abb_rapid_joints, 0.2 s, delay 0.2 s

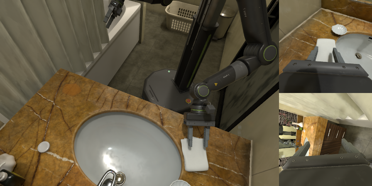R joints -5 1 112 35 -62 27, 493 -149 926, 67 47 -57, -19 -64 -75, 110. L joints -16 41 90 -16 -59 -92, 351 656 863, 32 76 -57, 92 -39 0, 50. Torso joints 830. Camera 679 778 1527, -25 -53 -81, -93 37 4
T_ROB_R: MoveAbsJ [-5.1,1.5,111.9,34.5,-61.8,26.5], vmax, fine, tool0;
T_ROB_R: g_MoveTo 110.0;
T_ROB_L: MoveAbsJ [-16.0,41.4,90.1,-16.4,-59.4,-92.2], vmax, fine, tool0;
T_ROB_L: g_MoveTo 50.1;
Set_torso [829.6];

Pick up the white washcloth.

T_ROB_L: MoveAbsJ [-15.2,40.3,88.1,-17.6,-58.1,-92.1], vmax, fine, tool0;
